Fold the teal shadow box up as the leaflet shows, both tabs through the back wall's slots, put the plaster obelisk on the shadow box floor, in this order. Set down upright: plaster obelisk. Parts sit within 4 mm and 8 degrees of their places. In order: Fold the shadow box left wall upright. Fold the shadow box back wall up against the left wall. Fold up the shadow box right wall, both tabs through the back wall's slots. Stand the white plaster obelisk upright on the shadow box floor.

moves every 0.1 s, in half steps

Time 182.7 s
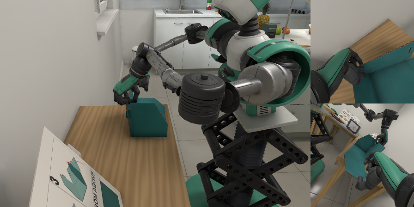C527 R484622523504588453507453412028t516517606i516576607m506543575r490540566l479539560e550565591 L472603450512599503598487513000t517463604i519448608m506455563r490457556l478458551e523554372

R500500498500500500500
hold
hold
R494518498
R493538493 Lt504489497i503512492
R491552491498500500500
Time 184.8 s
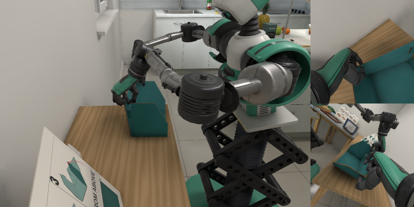C527 R482603497504591458507458410028t516517607i516576607m506543575r490540566l479539560e542562587 L470603450513599503598487513000t517463605i519448607m506455563r490457556l478458551e523554372

R499460432t499501499 L498516500
R500474448502500500500 L498516500
R500488470
R499494488
hold
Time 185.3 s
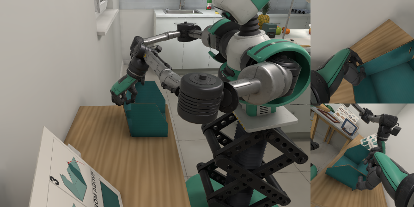C527 R482598488504591459508459409027t516518606i516576607m506543575r490540566l479539560e537562584 L469603450513599503598487513000t517463605i519448607m506455563r490457556l478458551e523554373

hold
hold
R499498490 L506514498
R500496478
R501494468t500499500 L506514498
R501494468
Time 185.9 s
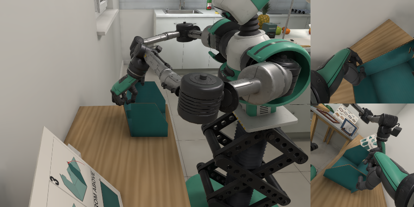C527 R482597485504591459508459409027t516518606i516576607m506543575r490540566l479539560e535562583 L470603450513599503598487513000t517463605i519448607m506455563r490457556l478458551e523554373

R500496476e487492491 L506514500
R499498486 L508514501
R499498492 L510514499
Rt501500500 L512514499
R498500498
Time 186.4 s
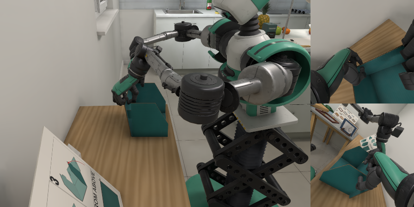C527 R482597481504591459508459409028t516517607i516576607m506543575r490540566l479539560e533561581 L471603450513599503598487513000t517463605i519448607m506455563r490457556l478458551e523554372

L508514501
R500500496
R500500496
R500500496
R498500496t499501500 L506514500
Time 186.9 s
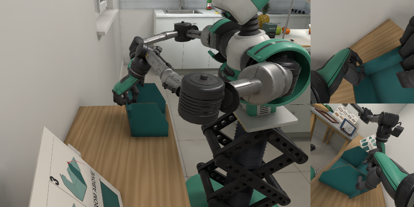C527 R482597480504591459508459409028t517517607i516576607m506543575r490540566l479539560e533561581 L471603450513599503598487513000t517463605i519448607m506455563r490457556l478458551e523554372

L508514501
R500500500 L510514501
R500500500 L512514501
L514514501
L514514501
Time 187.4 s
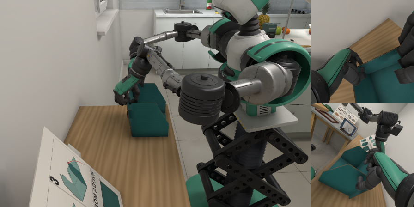C527 R482597480504591459508459409028t517517607i516576607m506543575r490540566l479539560e533561581 L472603450513599503598487513000t517463605i519448607m506455563r490457556l478458551e523554372

Rt499501499 L514514501
L514514501
L514514501
L514514501t503488495i502511494
Rt498501499 L512514501
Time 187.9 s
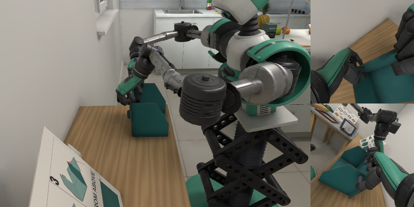C527 R482597480504591459508459409028t517517607i516576607m506543575r490540566l479539560e533561581 L475603450512599503598487513000t518463605i519448606m506455563r490457556l478458551e524554371

hold
L508514501498500496500
hold
hold
hold
R500482506 L504510500t502494497i501506497
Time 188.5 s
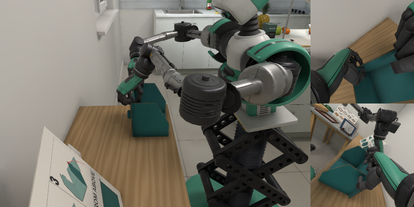C527 R482597480504591459507459409027t516518606i516576607m506543575r490540566l479539560e533561581 L475603450513599503598487514000t518463605i520448606m506455563r490457556l478458551e524554371

R499462512 L504506500t500499500i500501500
R500448522502502502500t500499500 L502502500t500501500i500499500
R502448530t501499500 L502500500t500502500i500498500
R503458532504512498500 L500498498t500503500i500498500
R506472531508522497500 L500492498t500503501i499497500
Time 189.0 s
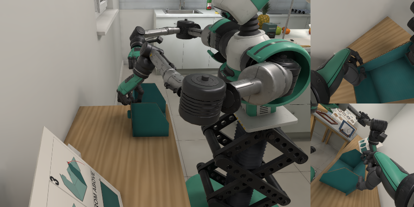C527 R482586486502592460505460408027t516518606i516576607m506543575r490540566l479539560e537558584 L475603450514599502598486513000t518465605i520446606m506455563r490457556l478458551e524554371

R509480535512532497500 L500474500t499508502i498489501m500501504r500502504l501502502
R511482543514534497500 L500458500t499513501i498484501m500502507l500501503
R510482549514536497500 L495448494t498514501i497483501m500502507r500502507l501502506
R510482549514534497500 L487450485500498500500t499509500m500500507l500501503
R510480549512534497500 L478464474500490502500t500503500m500500505e507480493
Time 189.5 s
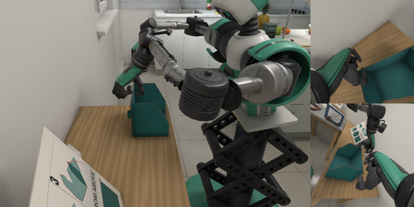C527 R484582497495596471477471407027t516518606i516576607m506543575r490540566l479539560e549555591 L474593449514599503598486514023t516480607i517428608m506457571r490459562l479460556e524551371

R510480549512534497500 L469478463498482502500r500500502l500501503
R510480549514534497500 L452484444498472504500i500499500r500500502l501501503
R510480549514534497500 L438482427496468506500r500500502
R508482547514534497500 L430482416496464506500r500500502l500500502
R509484543512530497500 L429484414496464506500l500500501
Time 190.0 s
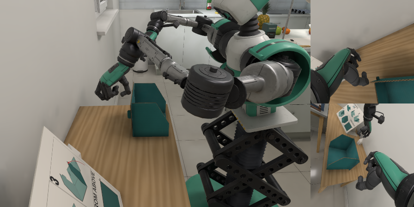C527 R487577510491598483450481416027t516518606i516576607m506543575r490540566l479539560e561555594 L461588434510599503593490536024t517480607i516426608m506457574r490459565l479461559e525548369

R507486535510524497500 L429484416496464506500e500492502
R504490524506518498500 L429484416496464506500e498490506
R501494512504510498500 L429482416496464506500e493488513
L429482416496464506500e488492519
L432482420496464506500e486490525
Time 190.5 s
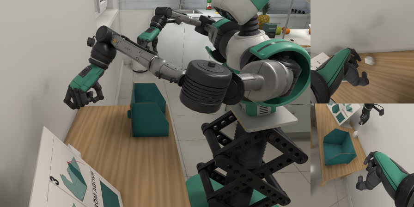C527 R488575515491599490439486422027t516518606i516576607m506543575r490540566l479539560e564554595 L443584413505600503577494563024t517480607i516426608m506457574r490459566l479461560e524546372

L438488425496466506500
L449488442496474506500
L463490459496482506500
R502500500 L480494478498490504500
hold
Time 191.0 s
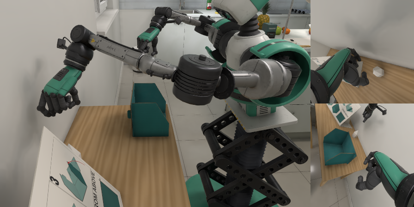C527 R488575515491599490439487422027t516518606i516576607m506543575r490540566l479539560e564555595 L431581400501600501563498578024t517480607i516426608m506457574r490459566l479461560e521545378

hold
hold
hold
hold
R502498500 L502498502
hold
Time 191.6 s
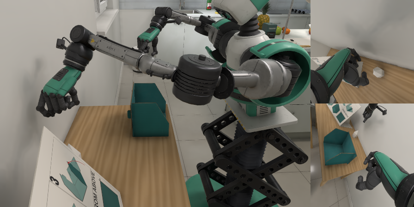C527 R488575515491599490439487422027t516518606i516576607m506543575r490540566l479539560e564555595 L431581400501600501562499578024t517480607i516426608m506457574r490459566l479461560e521545378

hold
R502500500
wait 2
Lt500501501i500499502m500500501
Lt500505508i500493510m500499512r500500503l500500501
Lt501515515i501481516m499489532r499499525l501502514
Lt499525516i503475514m498460547r497474550l499490538
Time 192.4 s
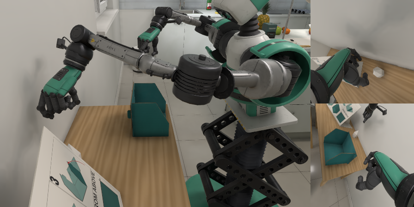C527 R488575515491599490439487422027t516518606i516576607m506543575r490540566l479539560e565555595 L431581400501600501562499578034t517486615i516417618m506456587r490461572l479462563e521545378

Lt498525509i504480507m498441538r496442551l494458547
Lt500516502i504491501m499448519r498441531l492438530
Lt499508498i502495499m500475503r500463508l494448507
Li501497499m500490499r501484498l499474495
Lr500491498l500489495
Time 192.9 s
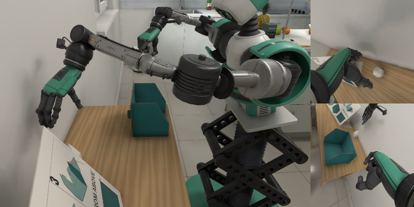C527 R488575515491599490439487422027t516518606i516576607m506543575r490540566l479539560e565555595 L431581400501600501562499578096t516511623i521395624m504397625r487400623l472403606e521545378

Ll500493496
L500508500t499490501i500509501m500508500r500504499l500504502
L500520500m500513500r500512500l500504502
L500540500t500491501i500508501l500505502
L498558498t500494500i500505500r500505500l500503501
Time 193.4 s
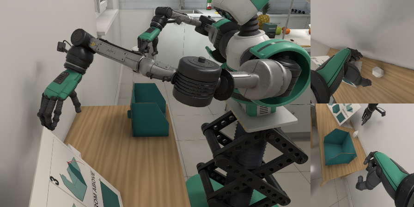C527 R488575515491599490439487422027t516518606i516576607m506543575r490540566l479539560e565555595 L431585400501600501563499578083t515503624i521403625m504406625r487405622l473404607e521547377

L498570498498500502500t500494501m500500501r500502500l500502501
L498572498t500486501i500507501m500502501e500524494
L500562500t500498500i500501500m500501500
L500546500500498500500t500502500
L500528500
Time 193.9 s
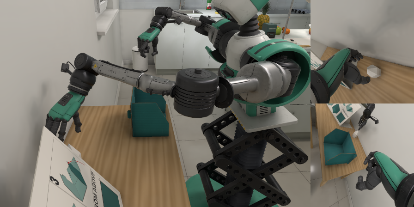C527 R488575515491599490439487422027t516518606i516576607m506543575r490540566l479539560e565555595 L430601400500600500562500578072t515495625i521408626m504408625r487407622l473406608e521553376

L500514500
hold
hold
hold
hold
L502514500500502502500
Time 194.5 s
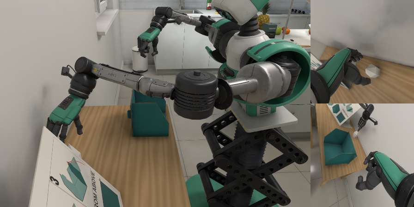C527 R488575515491599490439487422027t516518606i516576607m506543575r490540566l479539560e565555595 L430603400500600500562500579076t515498625i521407625m504408625r487407622l473406608e520554376

L504532498
L504548498
L502550498
L500552500
L500552500
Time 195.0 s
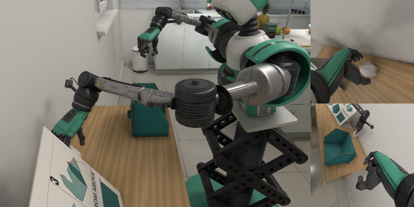C527 R488575515491599490439487422027t516518606i516576607m506543575r490540566l479539560e565555595 L431614400500600500563500578076t515498625i521407625m504408625r487407622l473406608e521559375

L500548500
L500540500e498510504
L500524500
hold
hold
L502498500
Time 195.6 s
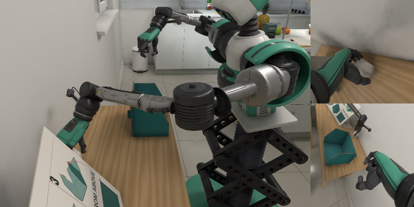C527 R488575515491599490439487422027t516518606i516576607m506543575r490540566l479539560e565555595 L430621400500600500563500578076t515498625i521407625m504408625r487407622l473406608e521561376

hold
Lt500496500i500505500m500506500r500506500l500505502
Lt500491500i500511500m500511500r500511500l500511502
Lt500490500i500512500m500512500r500512500l500512501
Lt500490500i500512500m500512500r500512500l500511500
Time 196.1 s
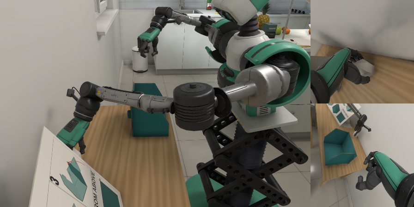C527 R488575515491599490439487422027t516518606i516576607m506543575r490540566l479539560e565555595 L431621400500600500563500578059t515491625i521417625m504417625r487416622l473417610e521561376

Lt500491500i500512500m500512500r500512500l500510499
Lt500491500i500511500m500510500r500511500l500505500
Lt500502500i500501500m500501500r500505500l500505500
Lt501494499i500501499r500502500l500502500
Lt501487498i500504499m500501499
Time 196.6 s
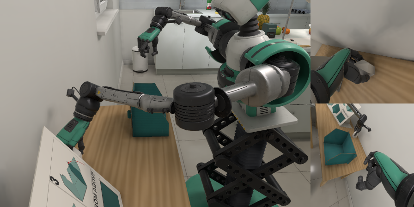C527 R488575515491599490439487422027t516518606i516576607m506543575r490540566l479539560e565555595 L431621400500600500563500578048t515487625i521424625m504424626r487429622l473427609e521561376

Lt501482497i500507499m500503499
Li500508499m500505499
Lt501483497i500512498m500508498r500503500l500503500
Li500513498m500509498
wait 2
L500478500
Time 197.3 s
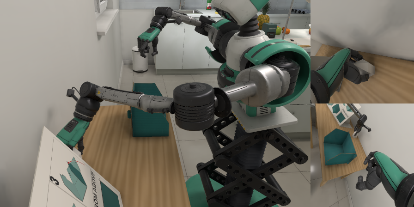C527 R488575515491599490439487422027t516518606i516576607m506543575r490540566l479539560e565555595 L431621400500600500563500578045t515485624i521425625m504425625r487432622l473430609e521561376

L500454500
L500424500
L502406500
L500392500t500481497i499511498m501507498
L500388500e502448504
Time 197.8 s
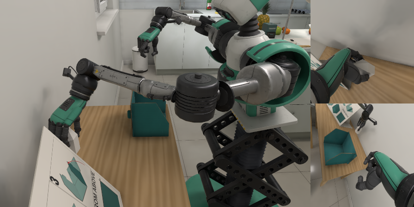C527 R488575515491599490439487422027t516518606i516576607m506543575r490540566l479539560e565555595 L431601399499600500563500578045t515485624i521425625m504425625r487432622l473430609e521555375

L500388502
L504390504
L511408511
L518426520500502500500
L528452530500512500500
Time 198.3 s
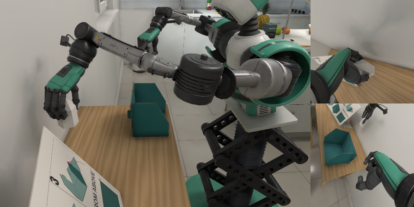C527 R488575515491599490439487422027t516518606i516576607m506543575r490540566l479539560e565555595 L433578402499600500563501577045t515485624i521425625m504425625r487432622l473430609e521545377

L537468541500522500500
L552486556500532498500e520490472
L564494571500536498500
L574498580500536500500
L575502584500536500500
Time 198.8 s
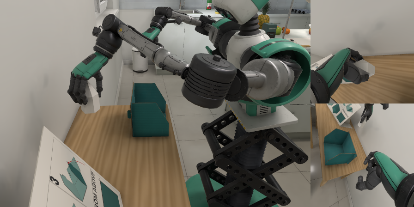C527 R488575515491599490439487422027t516518606i516576607m506543575r490540566l479539560e565554595 L448575418499600499582501557045t515485624i521425625m504425625r487432622l473430609e526543370

L576502582502536498500
L576502582502536498500
L575500584500536498500e502494498
L575502584500538498500e500492502
L575502584500538498500e495494508
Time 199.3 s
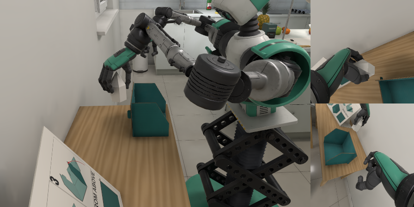C527 R488575515491599490439487422027t516518606i516576607m506543575r490540566l479539560e565555595 L467576438500600499596501528045t515485624i521425625m504425625r487432622l473430609e527543369

L575500584502536500500e493498509
L575500584502536500500e489496517
L573500584502536498500
L572502580500536498500
L566500574500532498500t502481497i500511498m500507498
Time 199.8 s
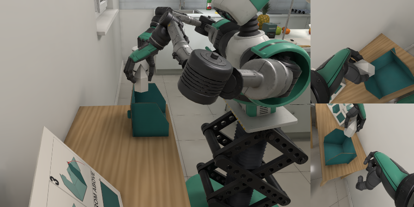C527 R488575515491599490439487422027t516518606i516576607m506543575r490540566l479539560e565555595 L486577459499600500600501498045t515485624i521425625m504425625r487432622l473430609e524542373

L553500558500526498500
L539500543500520500500
L520500522
hold
L500498500
hold
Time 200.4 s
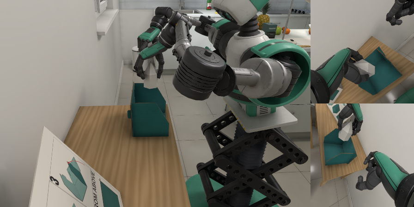C527 R488575515491599490439487422027t516518606i516576607m506543575r490540566l479539560e565555595 L493577466500600499599500486045t515485624i521425625m504425625r487432622l473430609e522542378

hold
L500516498
L500536498e501512492
L500564498e499524492
L500580498e499532490
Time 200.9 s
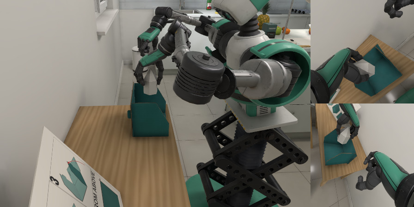C527 R488575515491599490439487422027t516518606i516576607m506543575r490540566l479539560e565555595 L492586466500600500599500486045t515485624i521425625m504425625r487432622l473430609e521544377

L500594498502500498500e499542490
L500596498
L500592498
L500578498
L500566498
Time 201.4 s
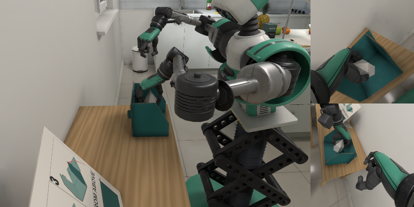C527 R488575515491599490439487422027t516518606i516576607m506543575r490540566l479539560e565554595 L492609466501600501599499486045t515485624i521425625m504425625r487432622l473430609e521555376

L502560498
L500552498e500520502
L500542500e498512504
L500524500
hold
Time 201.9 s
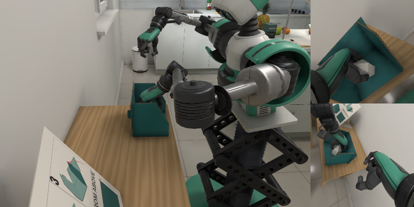C527 R488575515491599490439487422027t516518606i516576607m506543575r490540566l479539560e565555595 L492619465501600501599499486045t515485624i521425625m504425625r487432622l473430609e521560376

hold
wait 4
L500502500
L500506500
L500510500
L502510500
